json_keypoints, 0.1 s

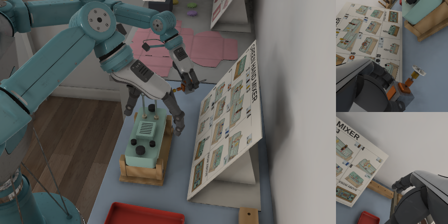R 579 -261 302, 0 0 -100, 90 -44 0, 96, tips 15 -12 123, 21 106 124, 4 106 125. L 686 174 75, 24 13 -96, -46 89 0, 30, tips 15 -25 124, 22 -69 125, 4 -70 125. Base. Camera 603 -784 768, 1 76 -65, 100 -2 -1
{"right": {"points": [578.9, -260.7, 421.5, 526.6, -235.4, 301.6, 630.9, -286.2, 301.5], "thumb": [15.0, -12.0, 123.1], "index": [21.2, 105.6, 124.3], "middle": [4.0, 106.3, 125.3]}, "left": {"points": [657.1, 158.9, 190.1, 674.5, 196.2, 74.6, 697.4, 151.8, 74.5], "thumb": [14.9, -24.6, 124.2], "index": [21.7, -69.1, 125.4], "middle": [4.4, -69.9, 125.1]}, "base": [0.0, 0.0, 0.000]}

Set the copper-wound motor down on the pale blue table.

{"right": {"points": [577.7, -260.5, 422.3, 525.6, -235.2, 302.3, 629.9, -285.9, 302.3]}, "left": {"points": [625.1, 143.6, 190.1, 639.4, 177.8, 74.6, 661.3, 150.6, 74.6], "thumb": [17.1, -54.7, 114.2], "index": [20.1, -48.7, 119.1], "middle": [4.2, -59.4, 121.7]}, "base": [-0.2, 0.0, 0.000]}
